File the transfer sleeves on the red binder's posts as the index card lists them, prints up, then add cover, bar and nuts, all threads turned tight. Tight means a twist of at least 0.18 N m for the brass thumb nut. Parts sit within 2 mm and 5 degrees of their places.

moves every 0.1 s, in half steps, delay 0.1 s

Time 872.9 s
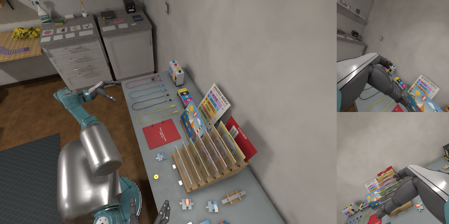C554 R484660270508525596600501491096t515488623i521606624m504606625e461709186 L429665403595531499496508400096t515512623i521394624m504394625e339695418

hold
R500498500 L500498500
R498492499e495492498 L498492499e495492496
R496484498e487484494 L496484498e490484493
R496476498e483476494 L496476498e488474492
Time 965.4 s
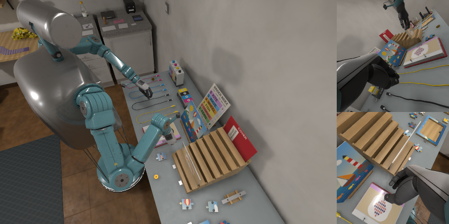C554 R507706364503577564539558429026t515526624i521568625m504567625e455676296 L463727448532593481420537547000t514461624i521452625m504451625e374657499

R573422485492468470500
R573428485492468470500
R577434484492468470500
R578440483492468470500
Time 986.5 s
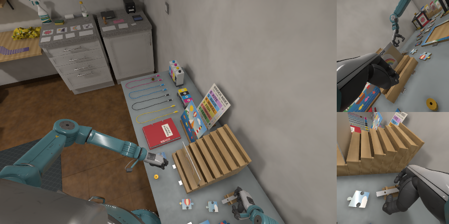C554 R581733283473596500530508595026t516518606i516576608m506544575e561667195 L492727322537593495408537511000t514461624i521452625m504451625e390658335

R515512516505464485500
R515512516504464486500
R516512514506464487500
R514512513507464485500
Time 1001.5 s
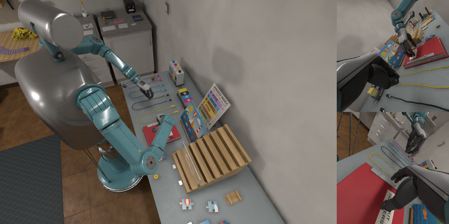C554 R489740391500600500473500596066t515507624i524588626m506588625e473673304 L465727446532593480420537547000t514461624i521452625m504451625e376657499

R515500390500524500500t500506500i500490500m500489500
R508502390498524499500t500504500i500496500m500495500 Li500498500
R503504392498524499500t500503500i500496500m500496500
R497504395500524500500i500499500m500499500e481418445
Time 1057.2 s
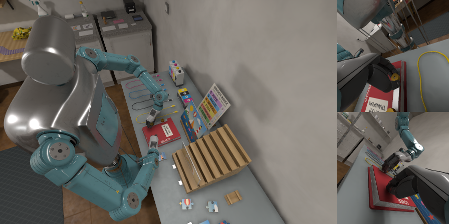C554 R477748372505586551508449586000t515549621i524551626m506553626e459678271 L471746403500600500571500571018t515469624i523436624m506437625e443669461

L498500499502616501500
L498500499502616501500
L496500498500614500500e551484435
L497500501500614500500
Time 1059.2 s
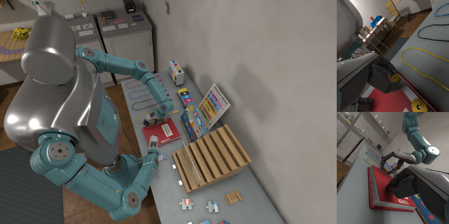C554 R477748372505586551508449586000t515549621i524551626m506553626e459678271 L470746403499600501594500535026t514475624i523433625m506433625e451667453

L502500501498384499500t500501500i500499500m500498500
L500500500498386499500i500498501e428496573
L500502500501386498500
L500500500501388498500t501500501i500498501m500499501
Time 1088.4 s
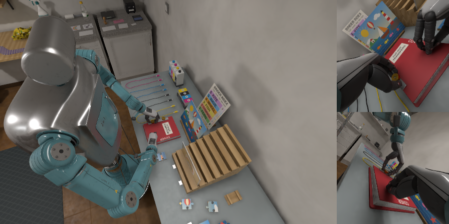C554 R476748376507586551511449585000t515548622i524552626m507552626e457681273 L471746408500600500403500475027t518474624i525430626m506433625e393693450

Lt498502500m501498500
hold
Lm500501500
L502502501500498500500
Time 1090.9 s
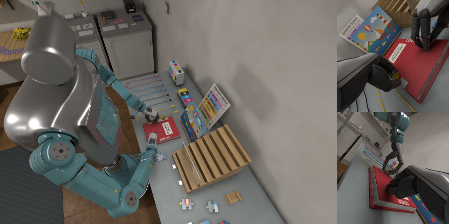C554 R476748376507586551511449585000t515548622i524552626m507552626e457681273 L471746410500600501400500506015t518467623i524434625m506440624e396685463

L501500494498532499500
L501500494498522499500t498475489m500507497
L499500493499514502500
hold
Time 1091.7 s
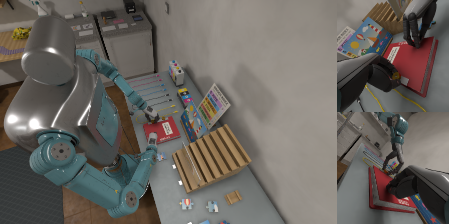C554 R476748376507586551511449585000t515548622i524552626m507552626e457681273 L471746410501600501403500524016t517468623i524433625m506440624e399681468

L499500493499494502500t500501500i500499500m500499500
L501500494497462501500t500501500i500498500m500498500
L501500494498428499500t500502500i500498500m500498500
L500500496500410500500t500505500i500496500m500493500e468566400
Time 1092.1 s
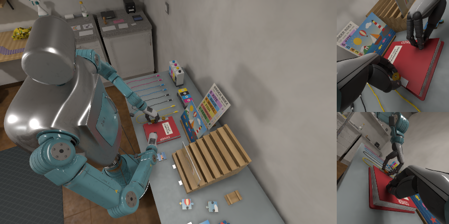C554 R476748376507586550511449585000t515548622i524552626m507552626e457681273 L471746409500600500400500499022t517471624i524431626m506437624e396687461

L501500498500410500500t499506500i500498500m500492500
L502500501500442500500m501492501
L500500500500476500500i500501500m500497501
Lm500500501
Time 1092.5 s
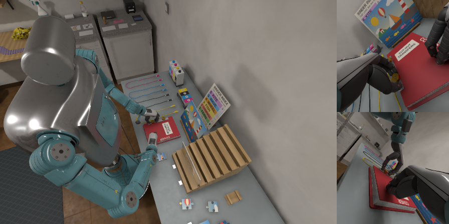C554 R476748376507586551511449585000t515548622i524552626m507552626e457681273 L471746409500600500409500459033t516476624i524429626m507428625e393695447

Lt499500501
hold
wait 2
L499502502t500494500i500506500m500506500
L497502501501500498500i500511500m500511500
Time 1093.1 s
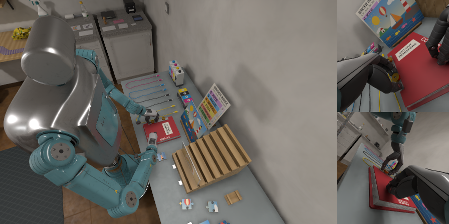C554 R476748376507586551511449585000t515548622i524552626m507552626e457681273 L471746409500600500409500458030t515476625i524431626m506431626e392695446

L497502501503502499500t500494500i500506500m500506500
L498502499502504501500t500494499i500501499m500503499
L498502499499502502500t500495500m500500499
L498502499499498502500t500490497i498510497m500507497
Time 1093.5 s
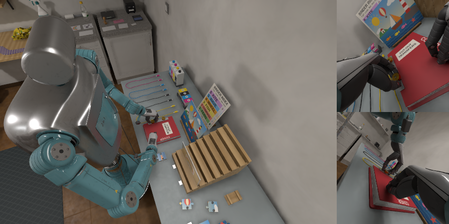C554 R476748376507586551511449585000t515548622i524552626m507552626e457681273 L471746409500600501409500459021t515470625i524433626m506435626e392695447

L500502500500498500500t502480493i497517496m499513495
L500502500500502500500t503472487i497522493m499518492
L500502500500516500500m499516493
L498502499500528500500t503473489i497519493m500513494
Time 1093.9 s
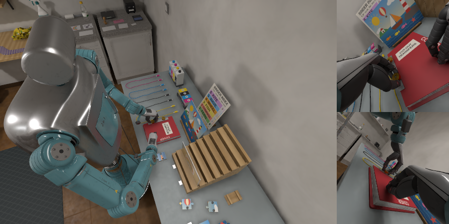C554 R476748376507586551511449585000t515548622i524552626m507552626e457681273 L471746409500600501407501462015t515468624i525436626m506440624e392694448

L499502497500534500500i496519494m500511495
L499502497499538502500t502474490
L499502497499540502500t501475490i496517494m500510496e517472549
L499502497499538502500t499476491i497517494m500509496
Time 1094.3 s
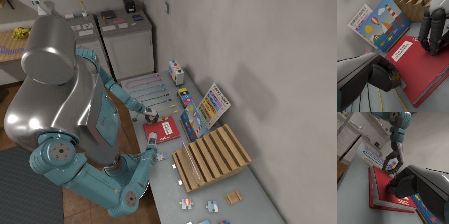C554 R476748376507586551511449585000t515548622i524552626m507552626e457681273 L471746409501600501401501487016t519469624i524435626m506441624e394689457

L500502496499538502500t497478492i497516495m500507497
L500502496499540502500i498516495
L498502495499538502500t495479492m500506497
L498502495499534502500
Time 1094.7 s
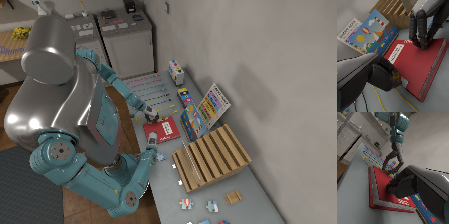C554 R476748376507586551511449585000t515548622i524552626m507552626e457681273 L471746410501600501401501513015t519468624i525435626m506441624e397684465

L498502495499524502500t495480493i497517495m500506498
L498500495497514501500
Lt494479492
hold
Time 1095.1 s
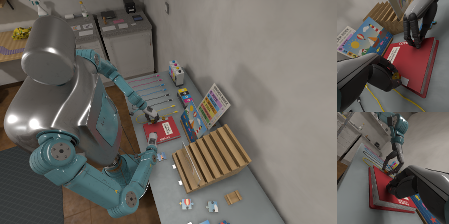C554 R476748376507586551511449585000t515548622i524552626m507552626e457681273 L471746410501600501403500523016t519468624i525435626m505441625e399681468

Lt493481493
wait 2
L498502495500504500500t496490497i499508498m501503499
L498502495500506500500t501500500i500500501m500501500
L498502495499504502500t500501500i500499500m500499500
L500502496499494502500t500501500i500499500m500499500
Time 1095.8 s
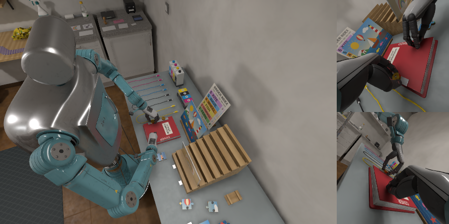C554 R476748376507586551511449585000t515548622i524552626m507552626e457681273 L471746409501600501403500525019t520470624i525434627m505439626e399681468

L500502496499462502500t499502500i500498499m500498500
L499500497500428500500t500502500i500497500m500497500
L499502497498410499500t498507500i499494499m500491500e465564403
L500502500500412500500i499496499m501490499
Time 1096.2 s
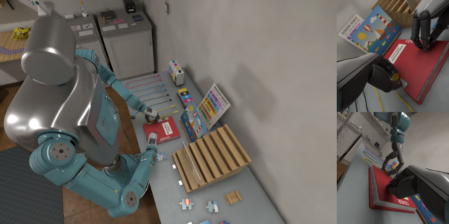C554 R476748376507586551511449585000t515548622i524552626m507552626e457681273 L471746409500600500401500483026t519473624i525430627m505435625e394690455

L501500503503442499500t497503500i499499499m502491499
L501500507503476499500t497501500
Lt498500500m501500500
Lm500503501
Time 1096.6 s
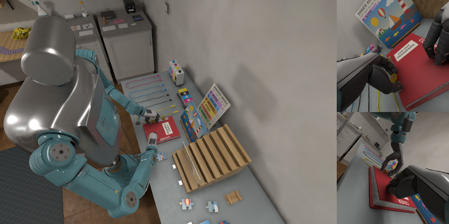C554 R476748376507586551511449585000t515548622i524552626m507552626e456681273 L471746407500600499409500459034t515477624i525429626m507426625e392695446

Li497501499
hold
Lm500501500
Li501500500
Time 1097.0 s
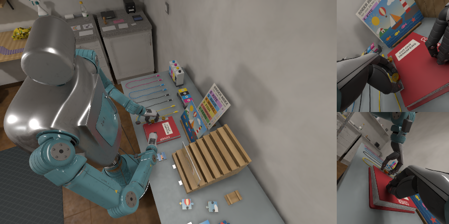C554 R476748376507586551511449585000t515548622i524552626m507552626e457681273 L471746409500600500409500459032t515477624i523430625m507429625e392695446

hold
L502502501
L504502502
hold
hold
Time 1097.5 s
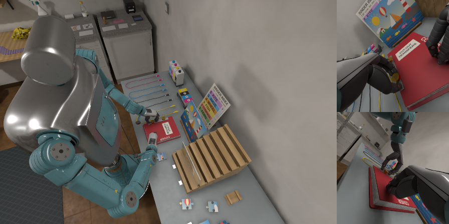C554 R476748376507586551511449585000t515548622i524552626m507552626e457681273 L471746409500600500409500459033t515477624i524430625m507429625e393695446

Lt501499500
hold
L500502500t500494500i500504501m500506500
L498502499t500489500i500509501m500511500
Lt500497499i500501500m500501499
L498502499500504500500t501487497i499506498m499506498
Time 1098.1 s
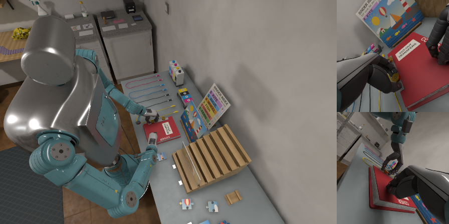C554 R476748376507586551511449585000t515548622i524552626m507552626e457681273 L471746409500600500409501459021t515471625i524435626m507436626e392695446

L498502499t502478492i498510496m499510495
L500502500500498500500t503471489i498515495m499514494
Lt503474489i498515495
Lt503474489i498515495m500513494
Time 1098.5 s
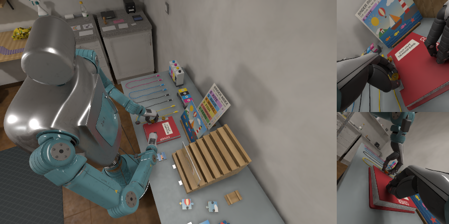C554 R476748376507586551511449585000t515548622i524552626m507552626e457681273 L471746409500600500409501459017t515468623i524435625m506437624e392695446

L502500501499510502500
L502500501499522502500
L502500501500532500500
L502500501500536500500
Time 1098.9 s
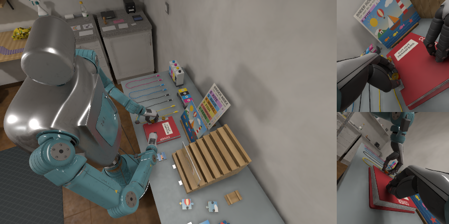C554 R476748376507586551511449585000t515548622i524552626m507552626e457681273 L471746409500600500405500468017t517467623i524435625m506437624e393693451

L503500499500538500500
L503500499500538500500e516472547
L501500498498538499500t497473489m499511496
L502500496497538501500
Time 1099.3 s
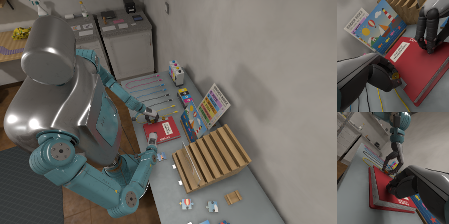C554 R476748376507586550511449585000t515548622i524552626m507552626e457681273 L471746410500600501400500494016t519468623i524434625m506440623e395687460

L502500495499538502500
L502500495500536500500t497474489i498517495m501507497
L500500496498528499500
L501500494497516501500
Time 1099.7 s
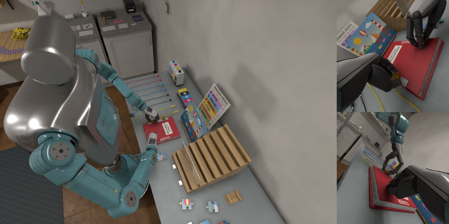C554 R476748376507586551511449585000t515548622i524552626m507552626e457681273 L471746410500600501402500519015t518467623i525434625m505441624e398682467

L501500494499508502500
hold
hold
L501500494498504499500t497480492i497513496m500505497
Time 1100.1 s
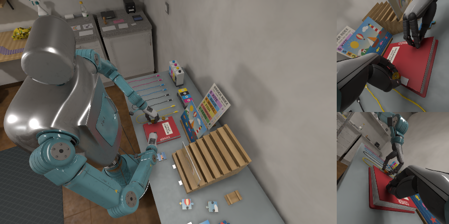C554 R476748376507586551511449585000t515548622i524552626m507552626e457681273 L471746410500600501403500524015t518467623i525434625m506441624e399681468

L501500494498506499500t499493498i499504499m500502499
Lt500501500i500499500m500499500
L501500494499492502500t500501500
L501500494499460502500t499501500i500498500m500498500
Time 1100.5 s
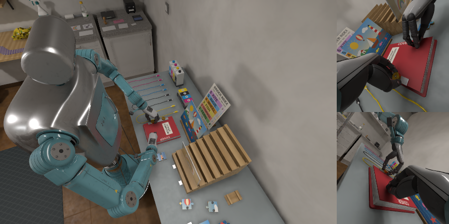C554 R476748376507586551511449585000t515548622i524552626m507552626e457681273 L471746410500600501403500525018t519469624i525433626m505440624e399681468

L501500494498428499500t499502500i500498500m500497500
L501500494498410499500t499505500i500495500m501492501e466566401
L501500498500410500500t499506500i500497500m501491501
L500500500502442501500t498505500i499500500m501491501
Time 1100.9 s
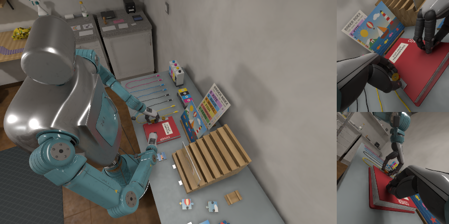C554 R476748376507586551511449585000t515548622i524552626m507552626e457681273 L471746408500600499403500476027t517473624i525429626m506434625e393693450

L499502502503476499500m501496501
Lm501500500
Lm500502500
hold
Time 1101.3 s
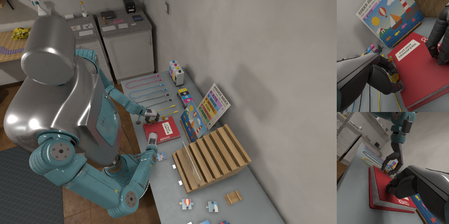C554 R476748376507586551511449585000t515548622i524552626m507552626e457681273 L471746409501600500409501459033t516477624i524430626m507429625e392695446

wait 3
L500502500
hold
hold
L497502501499500502500t500496501i500506500m500506500
L496502500t500490501i500511500m500511500
L496502500499502502500t500489500i500506500m500505500
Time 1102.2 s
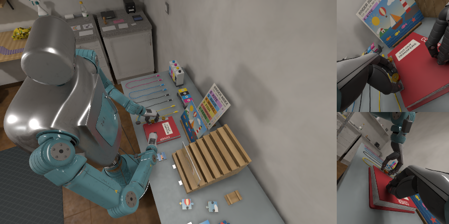C554 R476748376507586551511449585000t515548622i524552626m507552626e457681273 L471746409500600500409500459028t516475624i524432626m506433625e392695446

L497502501499504502500t500494500i500501500m500500499
Lt500499499i499505499m500503499
L498504499499498502500t500490497i498512497m500509497
Lt502479492i498517495m499515495
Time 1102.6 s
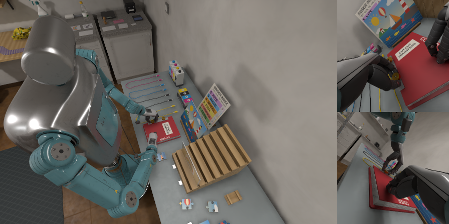C554 R476748376507586551511449585000t515548622i524552626m507552626e457681273 L471746409500600500408500460020t516469625i524433627m507435626e392695447

L498504499500502500500t503470488i497521493m499517493
L496502498500516500500t503471488i497519493
L498502499499528502500t503472489m499514494
L499502497499536502500t502474489m499513494
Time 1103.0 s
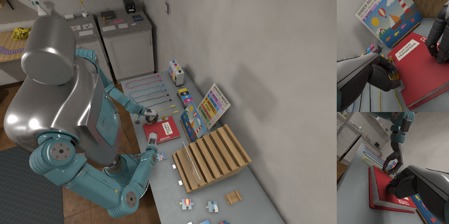C554 R476748376507586551511449585000t515548622i524552626m507552626e457681273 L471746409500600500406500465016t516468624i525435626m506439625e392693450

L499502497499538502500t501475490i496517494m500511495e513474550
L499502497497540501500t500477491i497516495
L499502497497540501500t499478492m501510496
L497502497500538500500t497478492i498516495m500509496
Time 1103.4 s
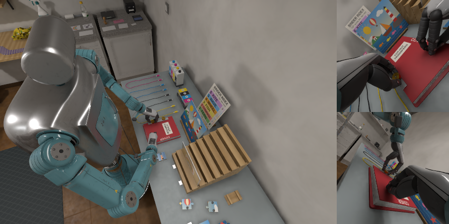C554 R476748376507586551511449585000t515548622i524552626m507552626e457681273 L471746409500600500400500491016t519468624i524435626m506439625e395688460

L498502495500538500500t495479492i498515495
L498502495499538502500t494480492m500508496
L500502496497534501500t494480493m500508497
L498502495497524501500i497516495
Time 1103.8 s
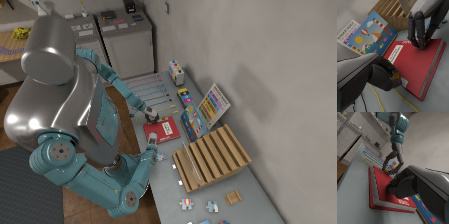C554 R476748376507586551511449585000t515548622i524552626m507552626e457681273 L471746409500600500401500516016t520468624i525435626m506440625e398683466

L498502495499514502500t494478492i497517495m500508497
L496502494499508502500
hold
Lt501480493m500506497
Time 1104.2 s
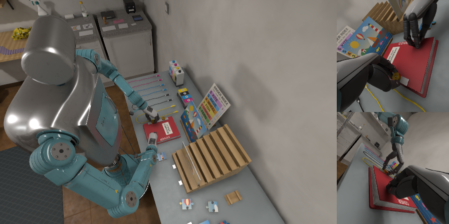C554 R476748376507586551511449585000t515548622i524552626m507552626e457681273 L471746410500600500403500524015t514467624i524434626m506441625e399681468

hold
Lt501482494i498516495
Lt500491497i499508498m500503499
L496502494497504501500t500499500i499500500m500500501
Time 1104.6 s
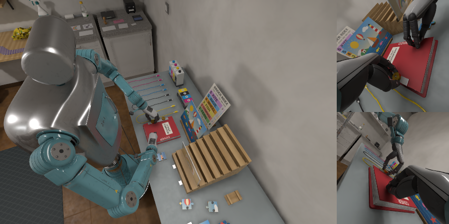C554 R476748376507586551511449585000t515548622i524552626m507552626e457681273 L471746410500600500403500524015t514468624i525434626m506440625e399681468

Lt500501500i499499500m500499500
L496502494500502500500t500501500i500499500m500499500
L499502493500480500500t500502500i500499500m500498500
L499500493499444502500t500503500i500498500m500497500
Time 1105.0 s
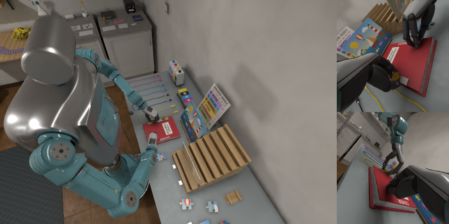C554 R476748376507586551511449585000t515548622i524552626m507552626e457681273 L471746409500600500402500520019t514469624i524432627m505438625e398682467

L498500495499418502500t501508500i500495499m501491500e466562414
L499502497500408500500i500497499m501490500
L501502498501426498500i500499499m502492500
L502500505503460499500t501502500m501494500
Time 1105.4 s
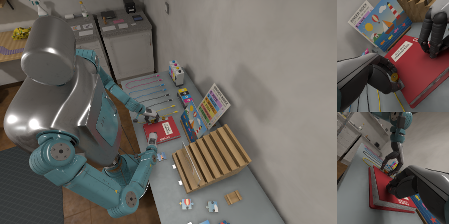C554 R476748376507586551511449585000t515548622i524552626m507552626e457681273 L471746408500600499407499464033t514477624i526428626m506429625e392694448

Li498501499m501496500
Li497502499
Lt500499500m500497500
Lt501494499i498504500m499502500
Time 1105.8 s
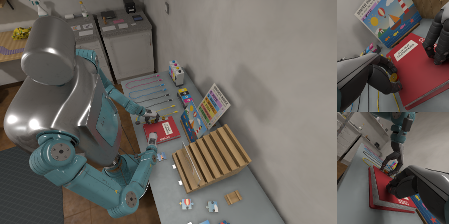C554 R476748376507586551511449585000t515548622i524552626m507552626e457681273 L471746409500600500409500459035t515477624i524430625m507425625e392695446

Lt501488498i499506499m499506499
Lt501482495i499508498m499510498
Lt499505501i500497501m500502501
L503500499t500509502i501496501
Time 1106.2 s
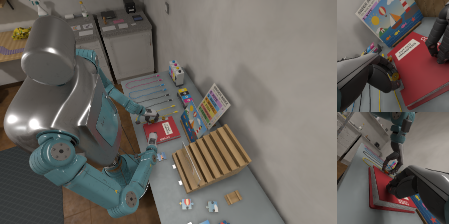C554 R476748377507586551511449585000t515548622i524552626m507552626e457681273 L471746409500600500409500459022t515469623i523433625m506432624e392695446

Lt500511502i501496501
Lt500504501
Li500499500
Li500501500
Lt500499500i500501500
Lt500496500i500503500m500503500
L500502500t500490500i500508500m500509500
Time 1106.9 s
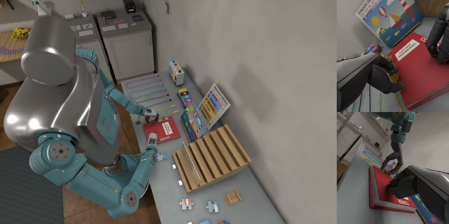C554 R476748377507586551511449585000t515548622i524552626m507552626e457681273 L471746409500600500409500459033t515477625i524430626m506430625e392695446

L498502499t500496499i500502499m500501499
L498502499500502500500t501486496i499507498m500506498
L498502499500504500500t502478492i498511496m500509495
L499500502500502500500t503472489i498516495m499514494
